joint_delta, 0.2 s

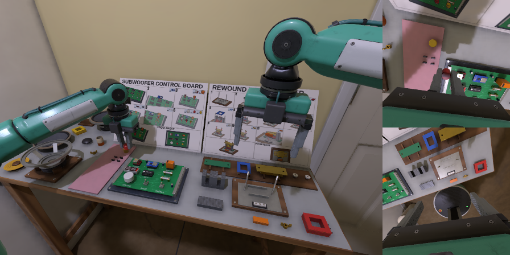R joints 117 17 -88 95 116 -98 80, 501 9 246, 0 0 -100, 0 -100 0, 110. L joints 84 71 -71 100 90 -103 38, 548 473 88, 1 0 -100, 18 -98 0, 20. Torso joints 462. Base. Camera 138 37 478, 80 33 -50, 38 -92 0

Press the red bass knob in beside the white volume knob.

L491502511589524498590480 B500500500
